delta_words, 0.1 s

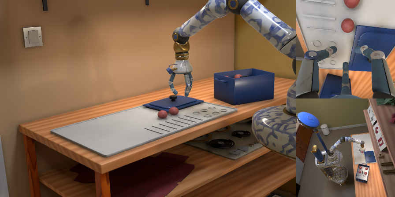R 142 404 1699, 3 100 5, -30 -4 95, 52, tips 0 -34 147, 29 17 147, -30 17 146. Base. Camera 505, -1 25 97, 100 4 0

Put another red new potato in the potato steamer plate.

R left 32 down 13 near 29 tipright 1 open 1t500500500i500500500m500499500 B500500500
